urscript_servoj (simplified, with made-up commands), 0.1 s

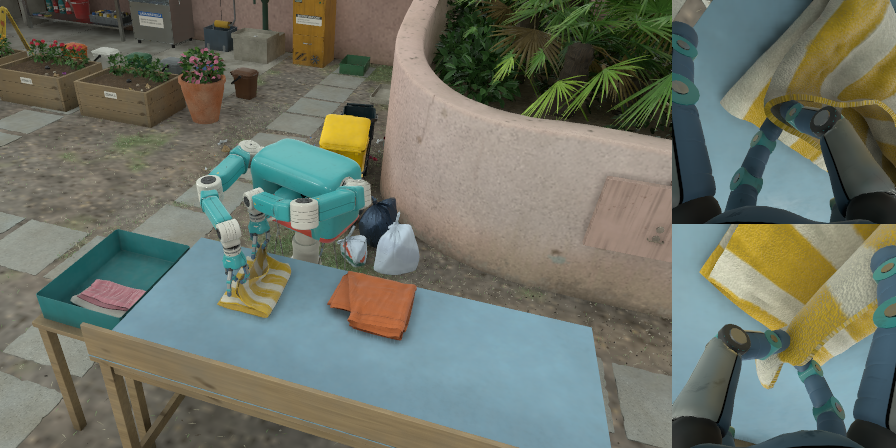R joints 93 9 -71 54 91 -85 -45, 525 76 900, -4 10 -99, -31 94 11, 2, tips 0 -3 119, 76 0 121, 0 12 121, -75 0 122. L joints 104 22 -85 111 100 -80 36, 313 3 905, -4 9 -100, -31 95 9, 0, tips 0 6 125, 76 0 122, 0 -8 124, -83 0 119. Torso joints 393. Base. Camera 1569 1123 2095, -71 -44 -54, -56 83 5
right: servoj([1.6240, 0.1512, -1.2310, 0.9462, 1.5839, -1.4920, -0.7868])
right: rq_move(251)
right: set_thumb([0.000, -0.003, 0.119])
right: set_index([0.076, 0.000, 0.121])
right: set_middle([0.000, 0.012, 0.121])
right: set_ring([-0.075, 0.000, 0.122])
left: servoj([1.8133, 0.3839, -1.4878, 1.9361, 1.7460, -1.3922, 0.6271])
left: rq_move(254)
left: set_thumb([0.000, 0.006, 0.125])
left: set_index([0.076, 0.000, 0.122])
left: set_middle([0.000, -0.008, 0.124])
left: set_ring([-0.083, 0.000, 0.119])
set_torso([0.393])
set_base([0.000, 0.000, 0.0000])

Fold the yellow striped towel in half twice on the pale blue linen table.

right: servoj([1.5946, 0.1895, -1.2233, 0.9897, 1.5789, -1.4692, -0.7930])
right: rq_move(255)
right: set_thumb([0.000, 0.011, 0.109])
right: set_index([0.076, 0.000, 0.122])
right: set_middle([0.000, -0.014, 0.102])
right: set_ring([-0.076, 0.000, 0.122])
left: servoj([1.8136, 0.3436, -1.4926, 1.8783, 1.7582, -1.4069, 0.6117])
left: rq_move(255)
left: set_thumb([0.000, -0.020, 0.104])
left: set_middle([0.000, 0.028, 0.094])
left: set_ring([-0.085, 0.000, 0.117])
